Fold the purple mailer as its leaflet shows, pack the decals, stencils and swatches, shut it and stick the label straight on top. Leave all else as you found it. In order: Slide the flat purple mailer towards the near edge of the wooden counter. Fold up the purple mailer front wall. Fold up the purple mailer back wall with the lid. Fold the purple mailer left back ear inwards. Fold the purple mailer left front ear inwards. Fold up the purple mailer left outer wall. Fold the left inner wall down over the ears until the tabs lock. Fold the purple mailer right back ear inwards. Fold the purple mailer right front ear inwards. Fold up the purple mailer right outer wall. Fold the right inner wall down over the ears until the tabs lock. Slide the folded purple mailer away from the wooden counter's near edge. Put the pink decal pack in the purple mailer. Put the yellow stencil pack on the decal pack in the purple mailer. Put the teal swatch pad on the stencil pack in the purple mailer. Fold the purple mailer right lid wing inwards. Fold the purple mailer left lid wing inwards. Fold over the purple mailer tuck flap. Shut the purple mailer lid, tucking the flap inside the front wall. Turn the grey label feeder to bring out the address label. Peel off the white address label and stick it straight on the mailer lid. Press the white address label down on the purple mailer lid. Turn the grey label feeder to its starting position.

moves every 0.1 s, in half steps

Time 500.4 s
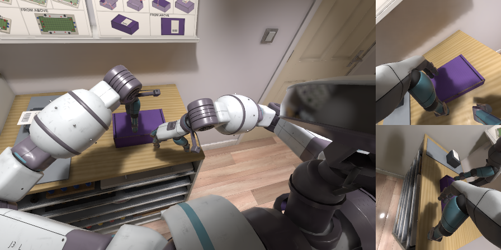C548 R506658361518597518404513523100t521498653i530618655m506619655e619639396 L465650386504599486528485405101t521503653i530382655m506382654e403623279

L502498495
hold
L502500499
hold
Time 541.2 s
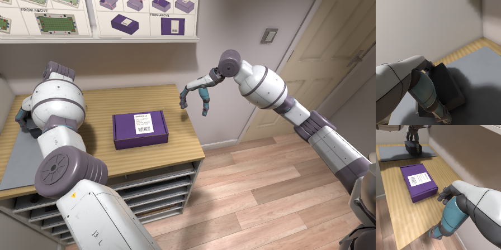C548 R528647408503595469418520553089t521503653i530613654m506613654e649631378 L370673395500600499591500541119t521517650i530364650m506373654e447614302

L497490499502528499500
L499490498502536499500t498470506i501524507
L499490498500540500500t494470506
L503490501500542500500t492470505
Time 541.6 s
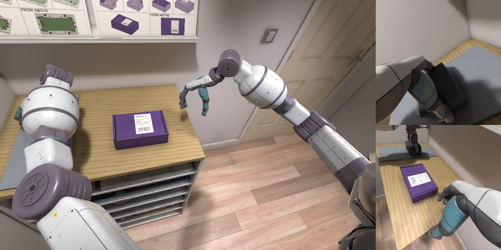C548 R527647408503595469418520553089t521503653i530613654m506613654e649631378 L369673394500600499598500521119t525518650i528364650m506374654e439619292

L503490501502542499500
L502490499502542499500t492470506i502524507
L502490499502542499500
L503490501502542499500t493471505i503525507
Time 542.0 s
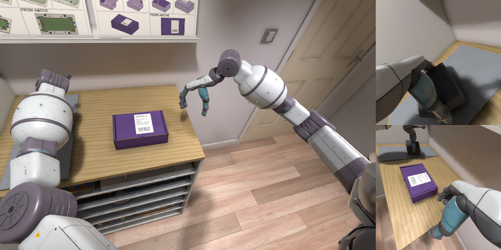C548 R527647408503595469418520553089t521503653i530613654m506613654e649631378 L370673394500600499600500495119t522518650i529363650m506373654e433622282

L502490499502540499500
L504490498502540499500
L504490498502540499500e477498458
L504490498502540499500e479494462
